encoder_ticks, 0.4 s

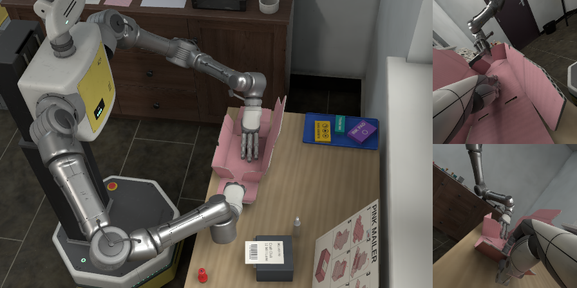R joints 43 56 -56 96 134 -43 -77, 575 -136 779, 2 51 -86, 6 86 51, 3, tips 16 30 121, 21 52 121, 7 47 79, -11 44 70. L joints 27 37 -30 100 78 -70 -49, 577 159 713, 3 -13 -99, -8 99 -13, 37, tips 31 -108 96, 29 -154 106, 5 -167 109, -19 -156 106. Torso joints 666. Base. Camera 806 -1146 2259, -17 63 -76, 98 19 -6
2540,2689,1416,3137,3574,1553,1170,3,16,30,121,21,52,121,7,47,79,-11,44,70,2350,2472,1705,3188,2938,1249,1489,37,31,-108,96,29,-154,106,5,-167,109,-19,-156,106,666,0,0,2048

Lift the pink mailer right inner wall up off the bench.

2541,2688,1416,3135,3574,1552,1171,0,18,53,114,25,33,108,7,47,77,-11,43,68,2358,2471,1680,3184,2902,1238,1512,35,29,-100,106,30,-154,106,4,-151,124,-20,-156,106,665,0,0,2048
